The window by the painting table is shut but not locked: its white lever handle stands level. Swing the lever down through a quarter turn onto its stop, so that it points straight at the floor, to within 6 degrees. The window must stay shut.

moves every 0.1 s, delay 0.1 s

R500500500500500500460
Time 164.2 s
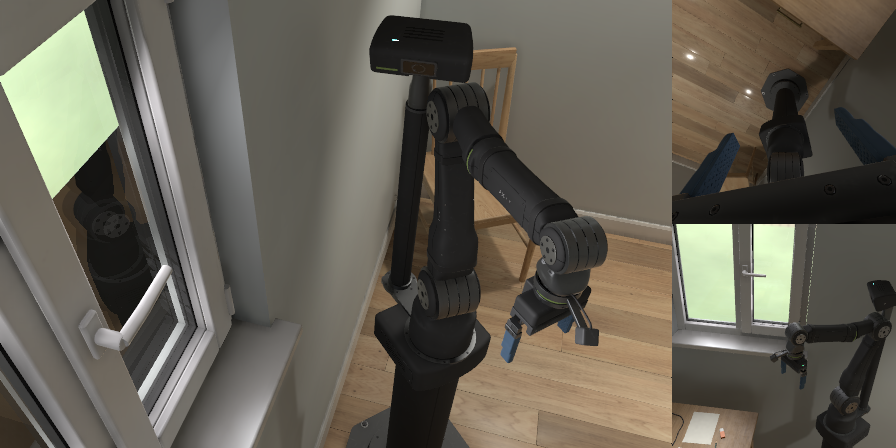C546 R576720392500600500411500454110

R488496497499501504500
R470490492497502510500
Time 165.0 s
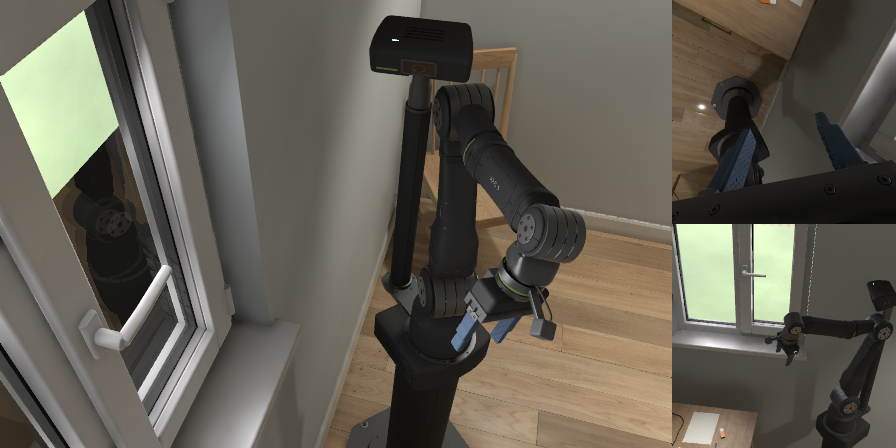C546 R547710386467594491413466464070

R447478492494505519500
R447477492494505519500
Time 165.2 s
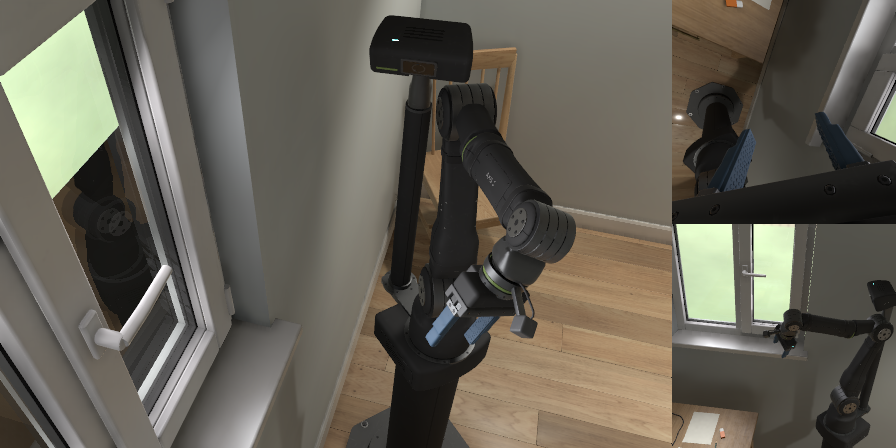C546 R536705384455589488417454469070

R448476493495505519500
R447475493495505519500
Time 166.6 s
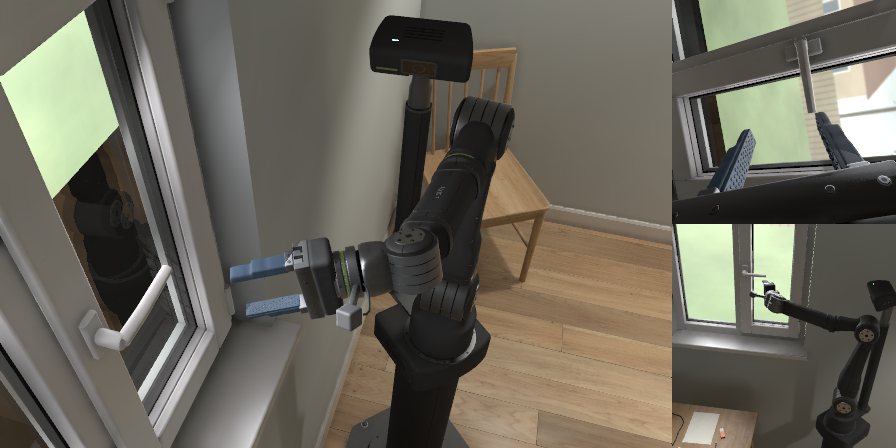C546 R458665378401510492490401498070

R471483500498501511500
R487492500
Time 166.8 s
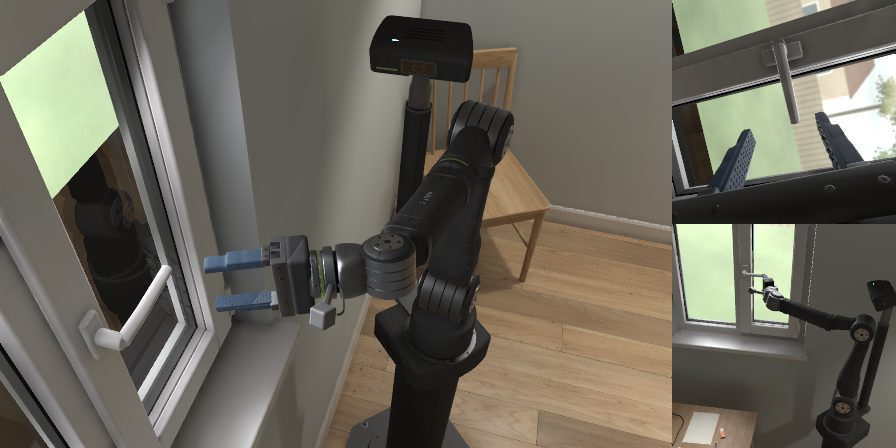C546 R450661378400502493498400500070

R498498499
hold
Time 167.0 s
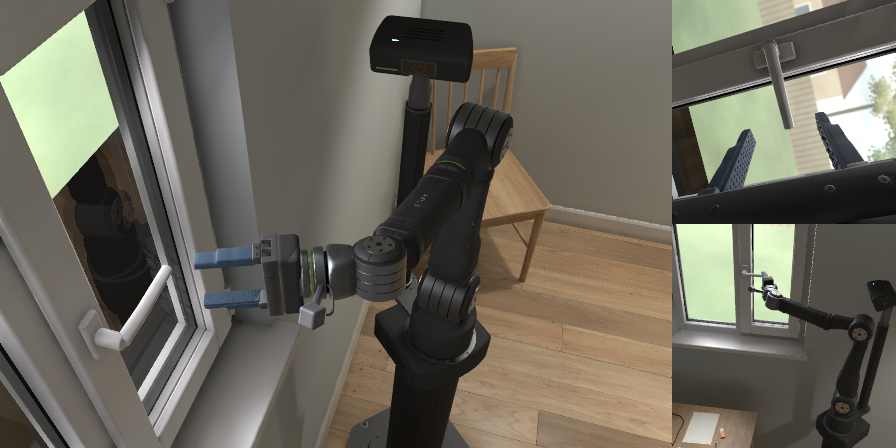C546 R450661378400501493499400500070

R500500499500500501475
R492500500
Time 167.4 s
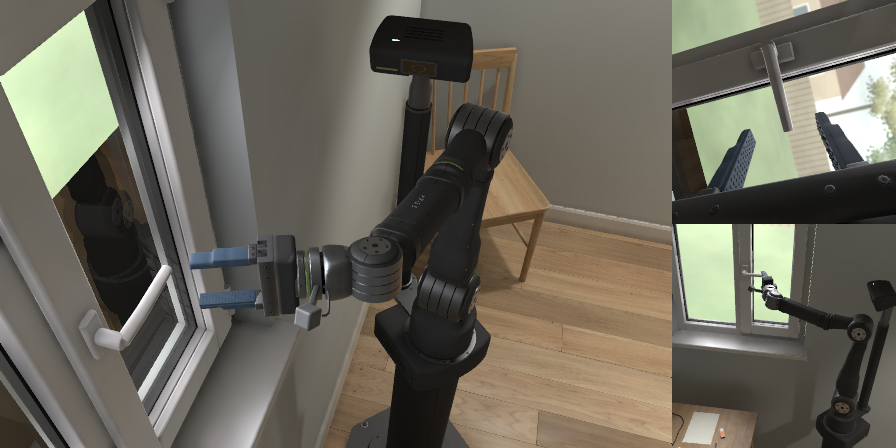C546 R446661378400500493500400500059

R466501498500501500500
R471500498
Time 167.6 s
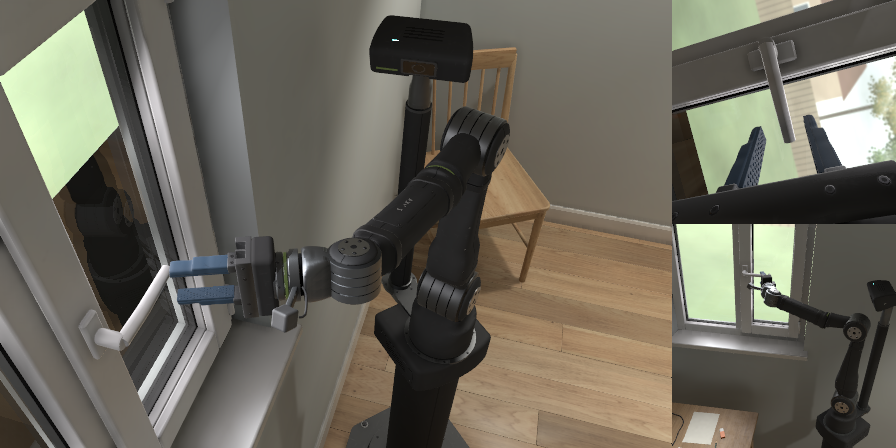C546 R438661377400500493500400500045

R478500498
R488499500
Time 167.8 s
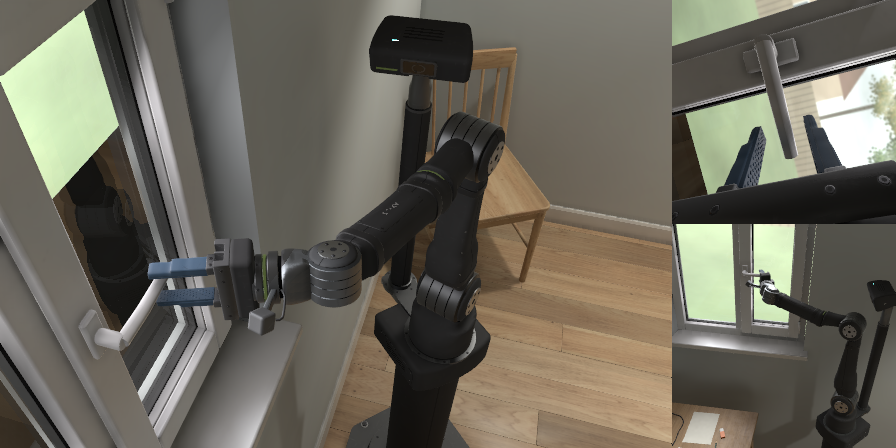C546 R433661377400500494500400500045

R496500500
hold
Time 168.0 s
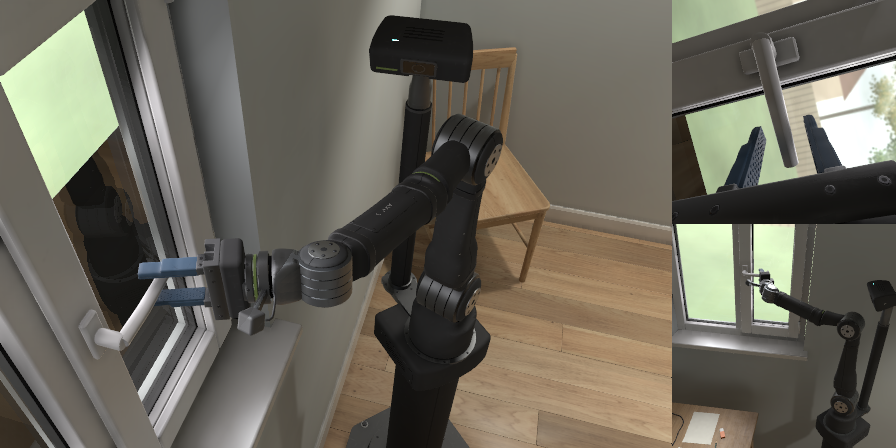C546 R432661377400500494500400500045

R500500500500500500460
R500500500500500500460
R500500500500500500460
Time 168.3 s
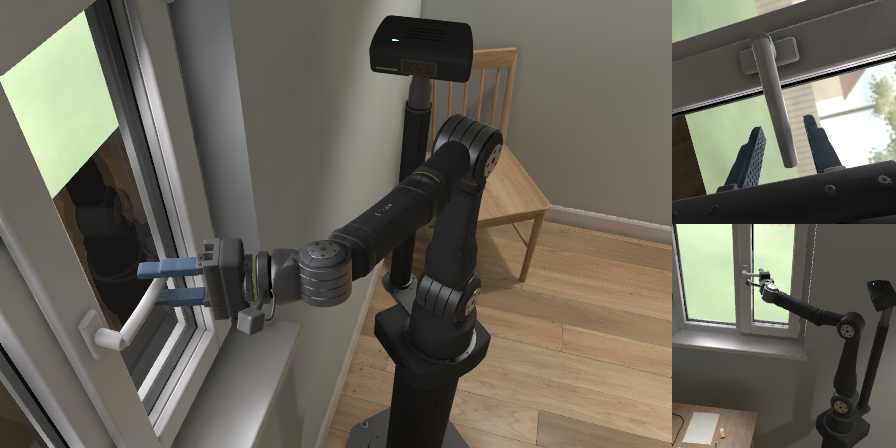C546 R432661377400500493500400500045

R500500500500500500460
R500500500500500500478
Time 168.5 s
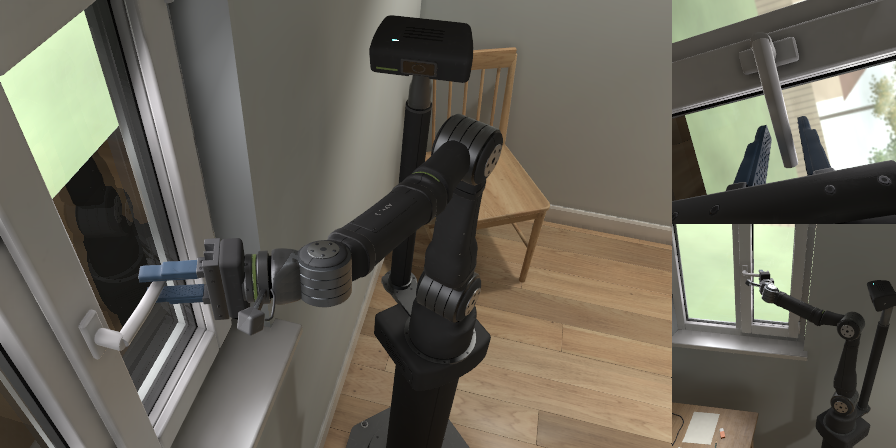C546 R432661377400500493500400500021

hold
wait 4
R497505500499501501500
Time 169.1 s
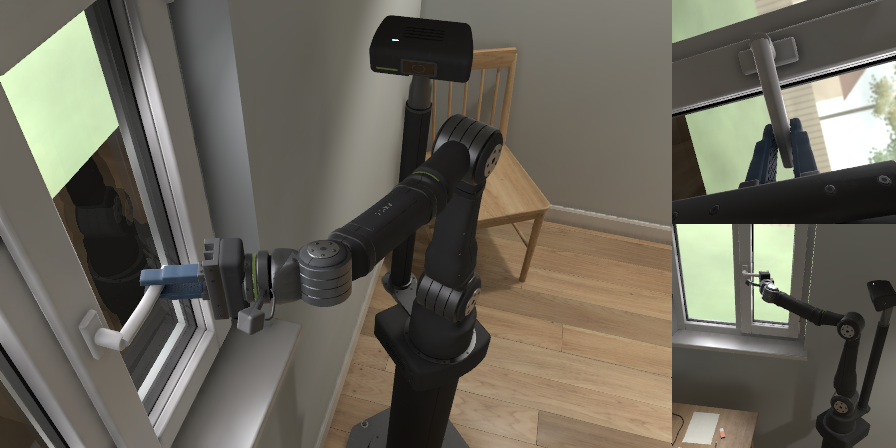C546 R432661377400500493500400500016

R495509501497500501500
R494516500492500502500
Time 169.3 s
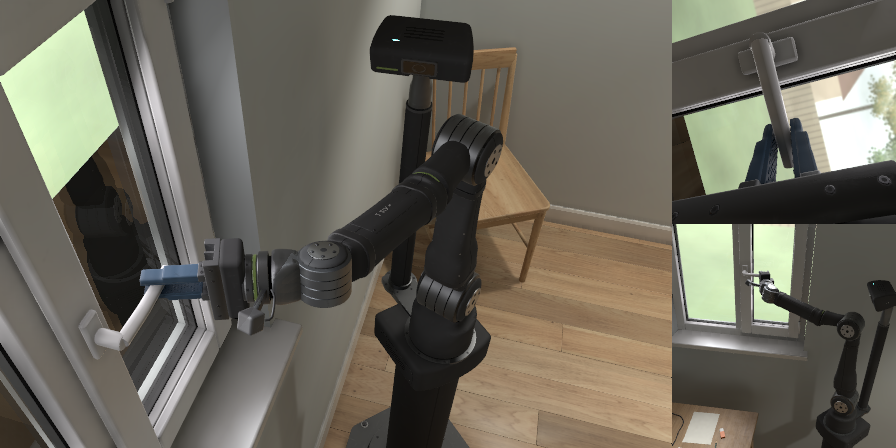C546 R432661377400498493502400501016

R494522499486501503500
R493525497483500503500
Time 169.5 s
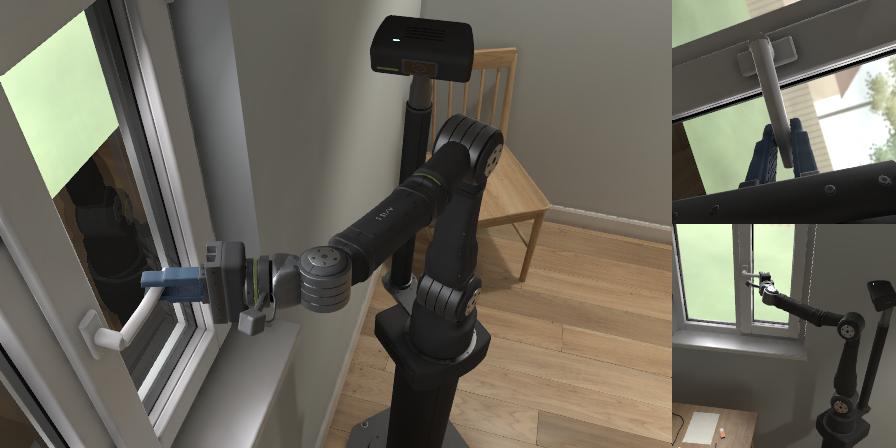C546 R432662377400494494505400508016

R493525496482500502500
R492525494482500502500
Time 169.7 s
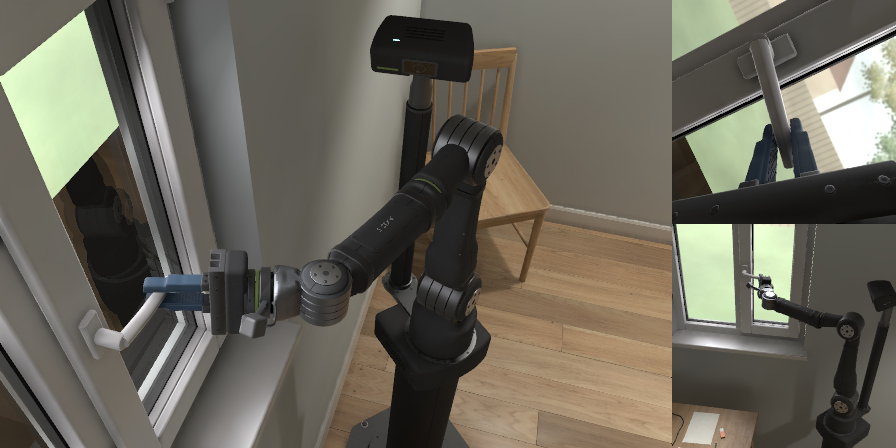C546 R432665376401489495509403521016

R492525492482500502500
R491524491482499502500
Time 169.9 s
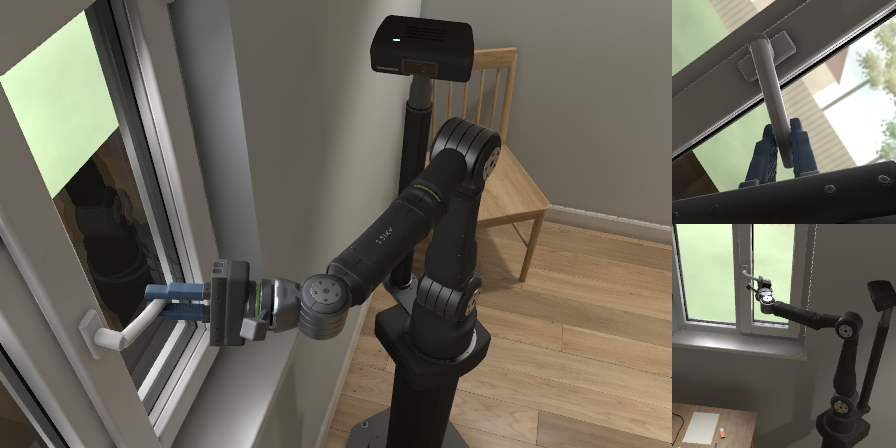C546 R432668375401484496513407534016

R491524489482499502500
R490523487481499502500
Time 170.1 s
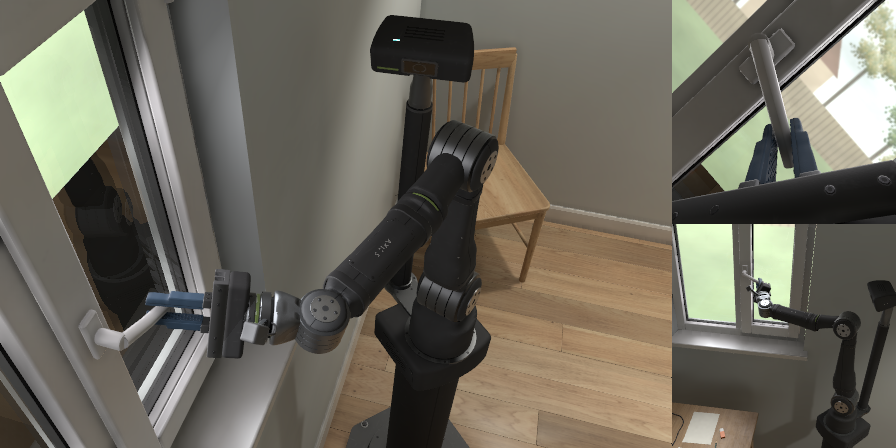C546 R431671374402480499517413546016

R490522486482499502500
R489520485482499503500
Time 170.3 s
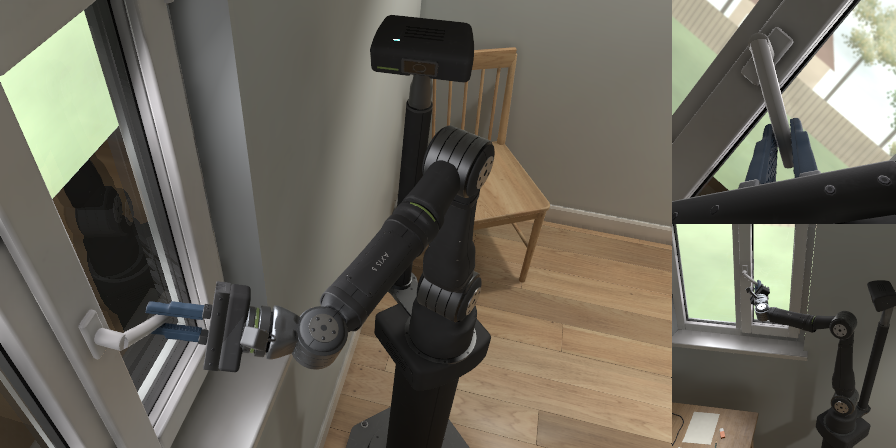C546 R430674372403476503521424561016

R489519483482498503500
R489518482482498503500
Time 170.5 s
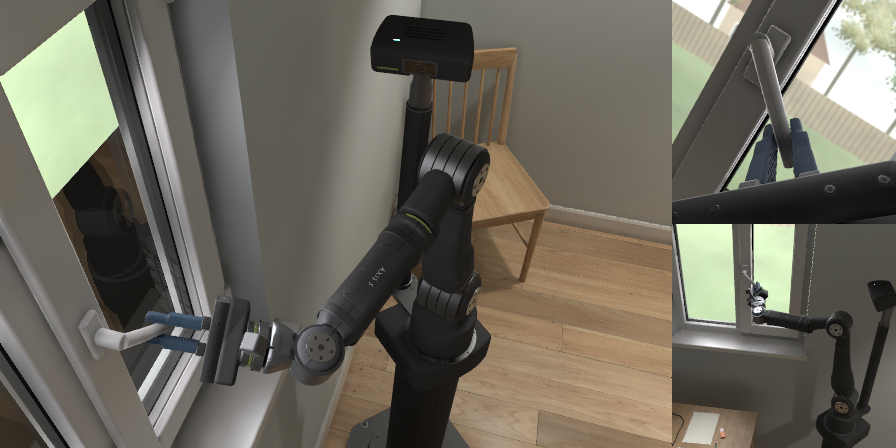C546 R430676371404473505523431568016

R489516481482498503500
R488514480483498503500
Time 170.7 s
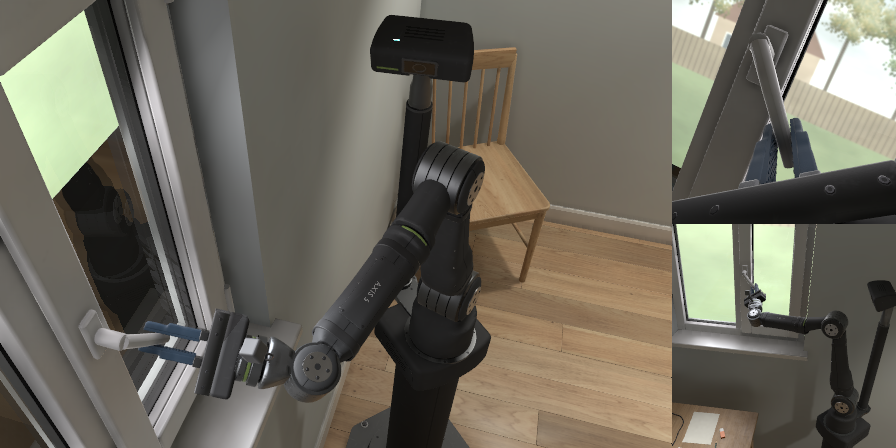C546 R429678368405470509526442577016

R488513479483498503500
R488511479483498503500
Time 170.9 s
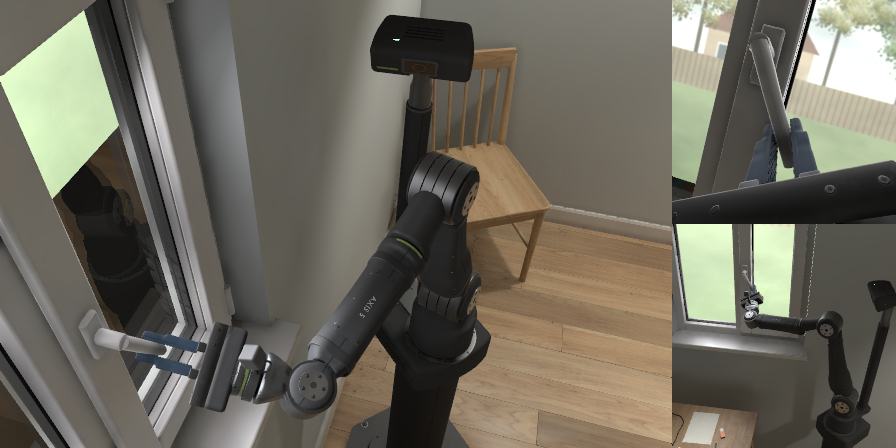C546 R429680366406467513528454585016

R488510478483497503500
R488508478483497503500
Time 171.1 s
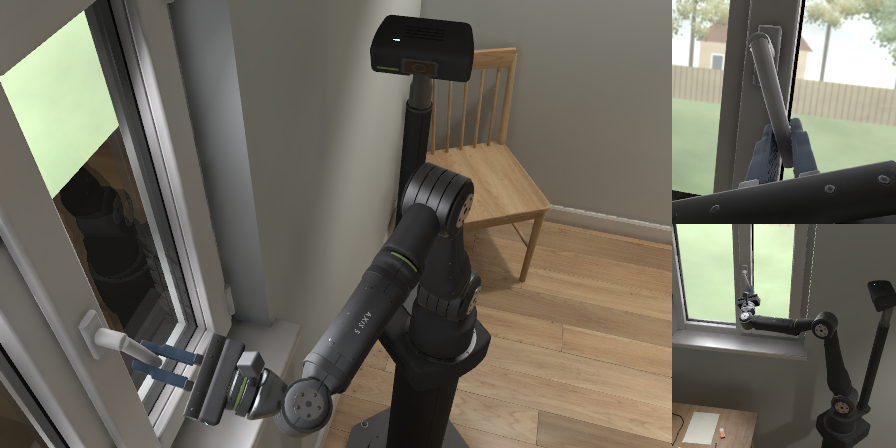C546 R428681363408466518529468590016

R488506477483497504500
R489504479486498503500
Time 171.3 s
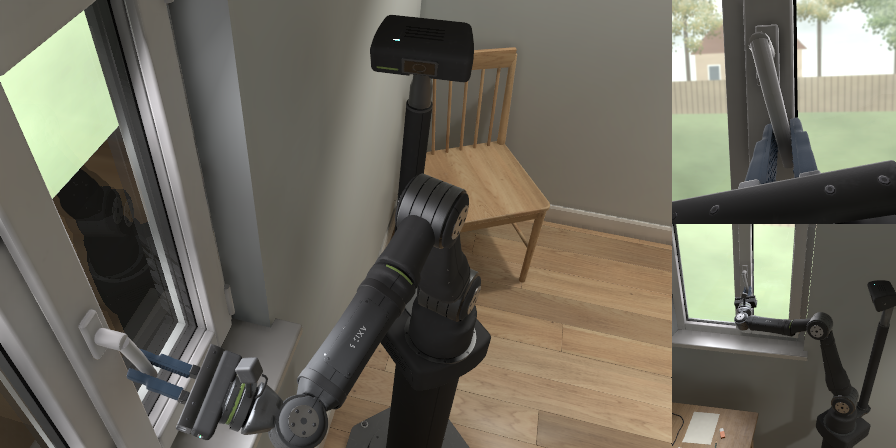C546 R427682360409465523530482594016

R490503482489498502500
R490502484493497502500
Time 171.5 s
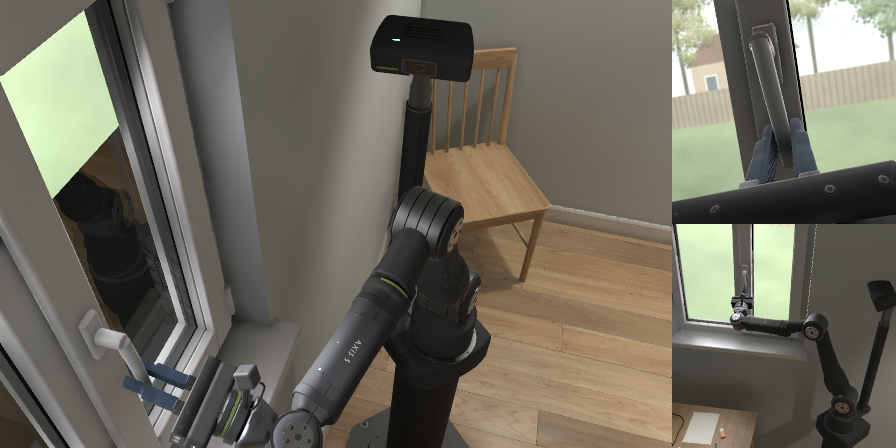C546 R426682358410465527531493595016

R491502486496497501500
R492502489499497500500
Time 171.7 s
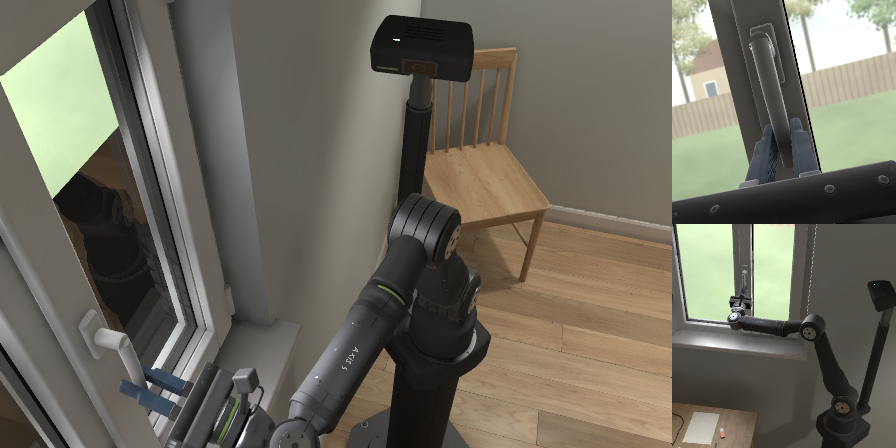C546 R426682356411465529531500595016

hold
hold
R496501494500498500514
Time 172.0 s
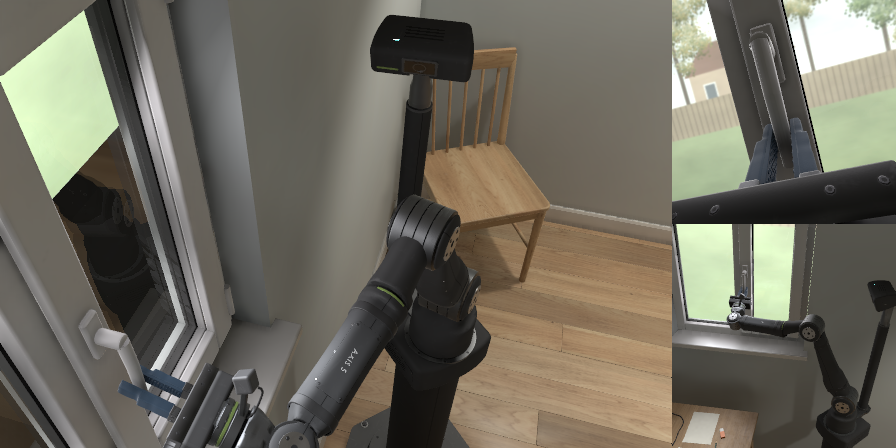C546 R425682356411465529531501595016

R499500498500499500526
R500499499
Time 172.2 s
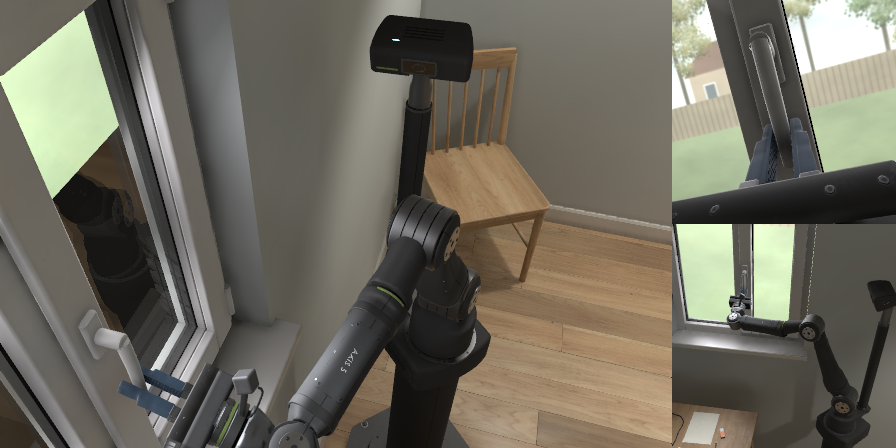C546 R425682356411465529531501595016

hold
R500499499500500501500
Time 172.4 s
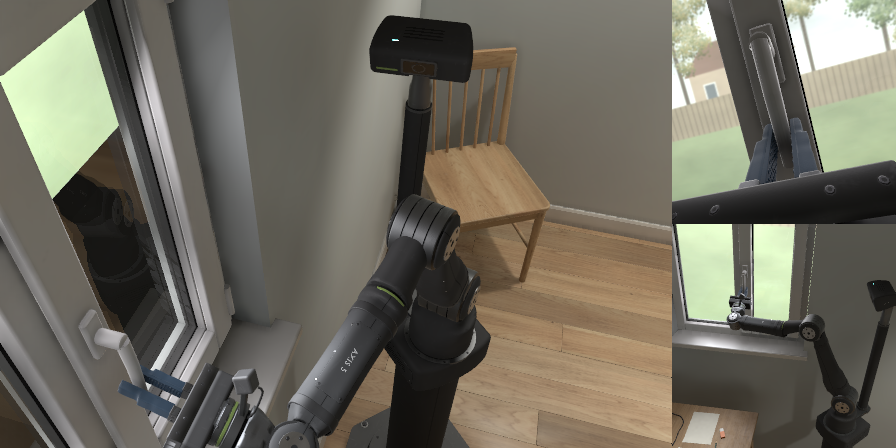C546 R425682356411465529530501595033

hold
hold
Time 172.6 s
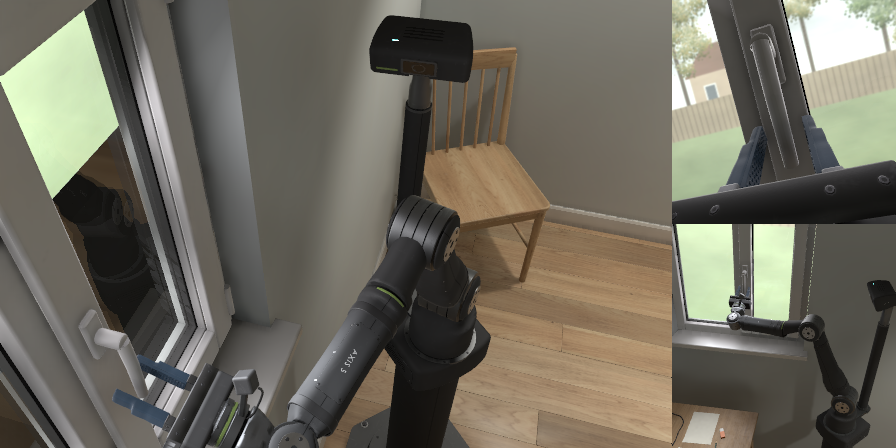C546 R425682356411464529531501595042

R502501500
R512505496
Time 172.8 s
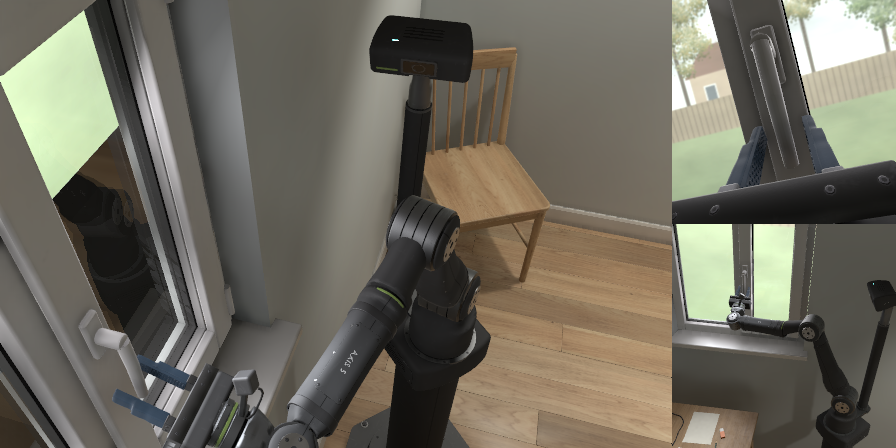C546 R425682356411464529531501595042

R524508492500500500540
R536511489500500500540
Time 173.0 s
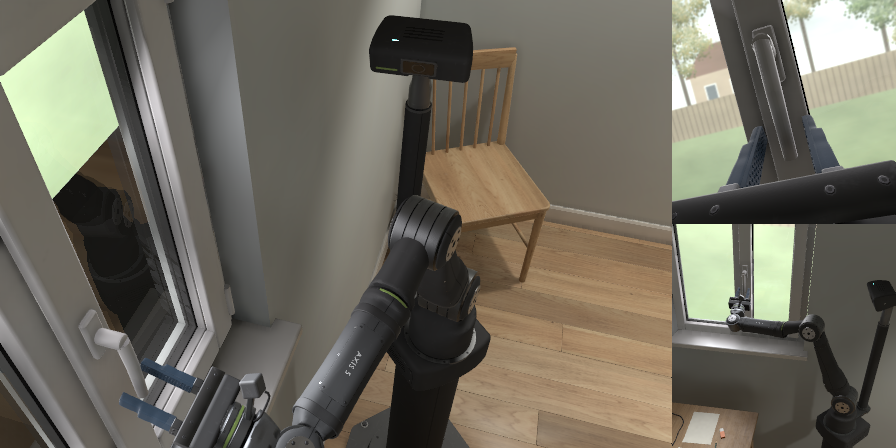C546 R429683355411464529531501595042

R542513487500500500540
R547512485500500500540
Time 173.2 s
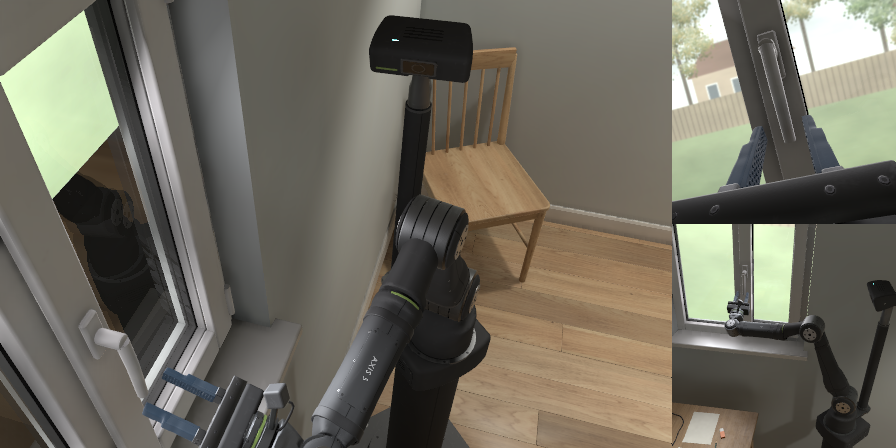C546 R437686352411464529531501595042

R546510486500500500540
R538507489500500500538
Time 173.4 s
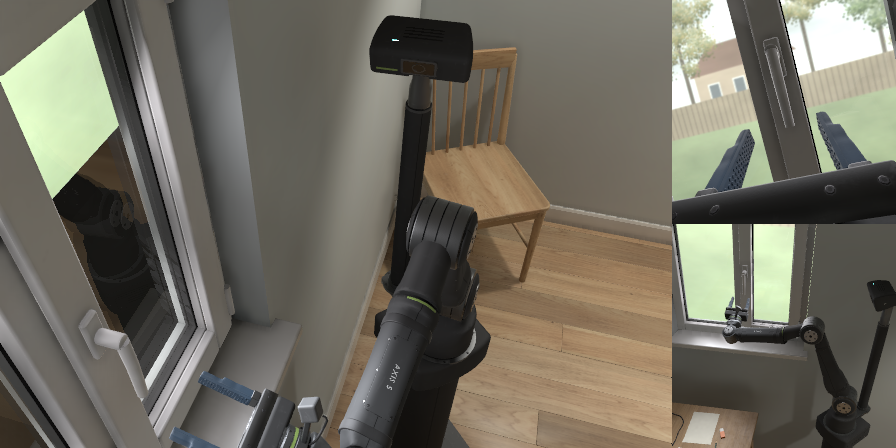C546 R448689349411464528530501595083

R528505492
R515503495
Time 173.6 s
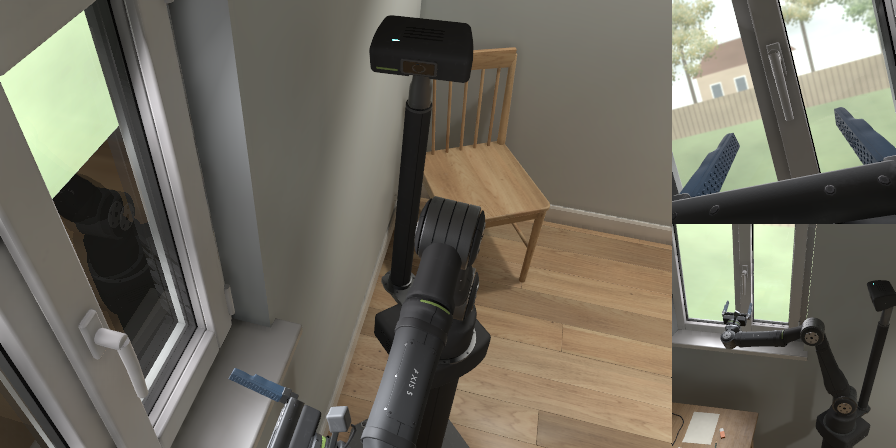C546 R457690346411464528530500595110

R504501499
hold
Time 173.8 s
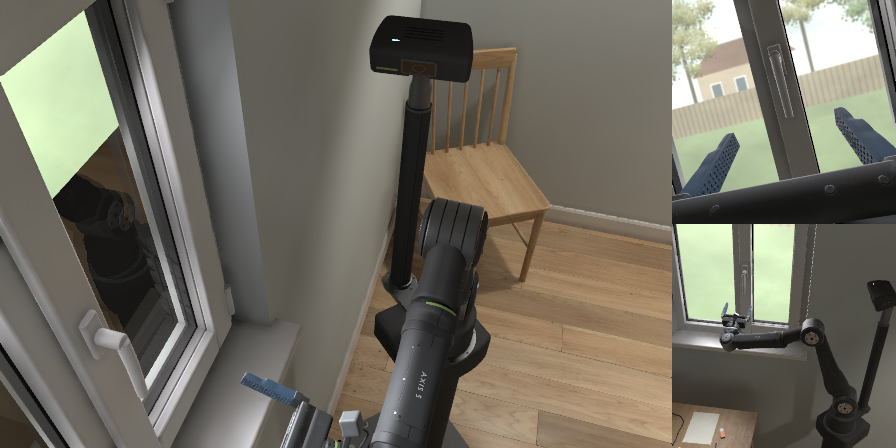C546 R458691346411464528530501595110

hold
hold
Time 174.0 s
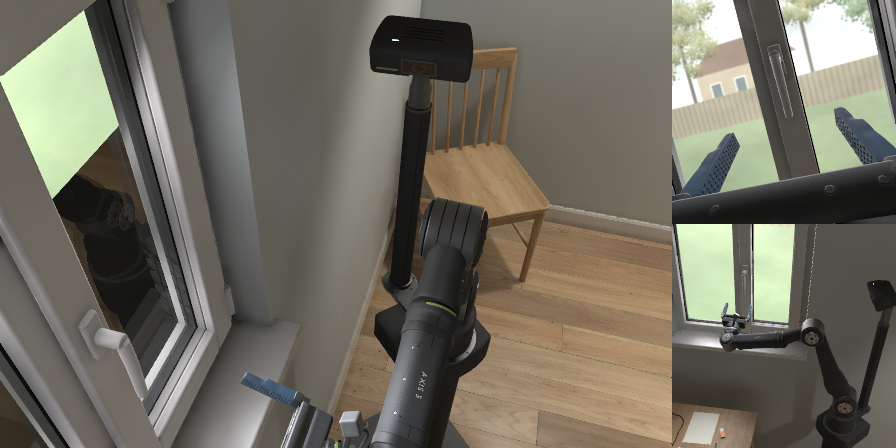C546 R458691346411464529530501595110

hold
hold
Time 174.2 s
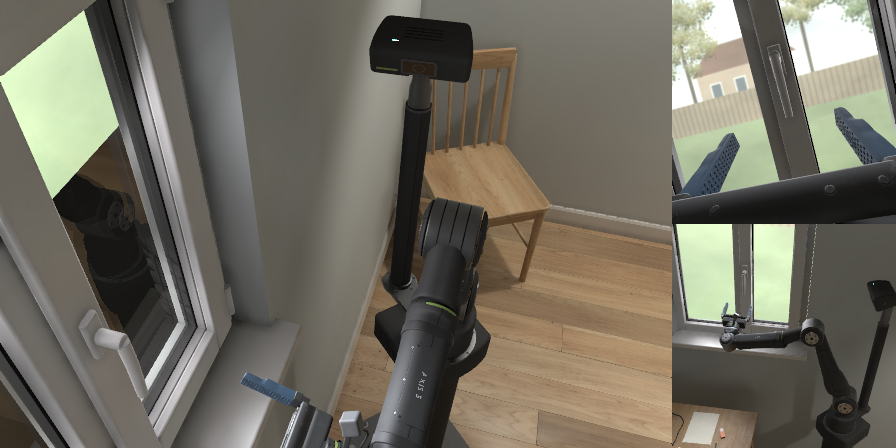C546 R458691346411464529530501595110

hold
hold
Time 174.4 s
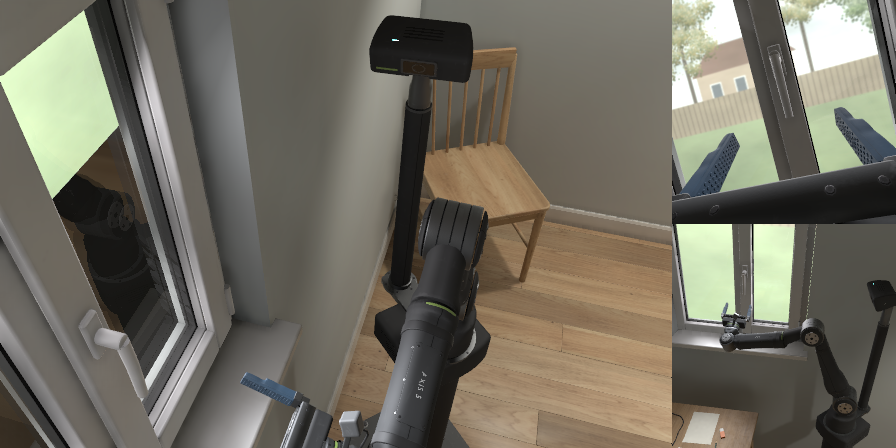C546 R458691346411464529530501595110

hold
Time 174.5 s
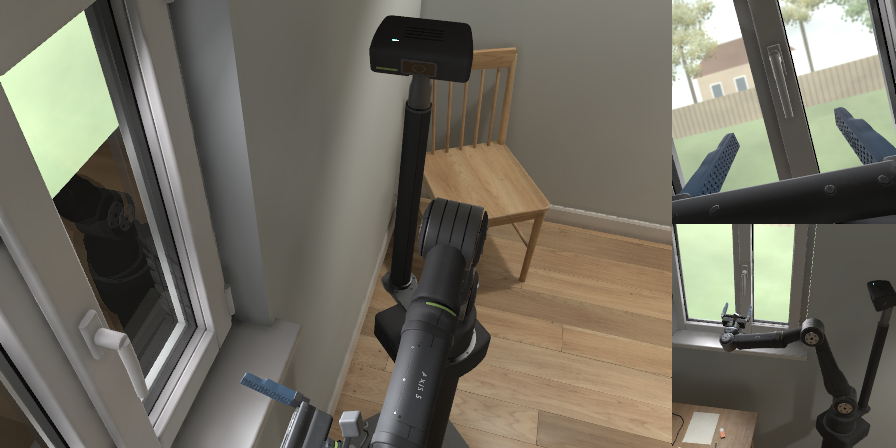C546 R458691346411464529530501595110

hold
hold
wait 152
done
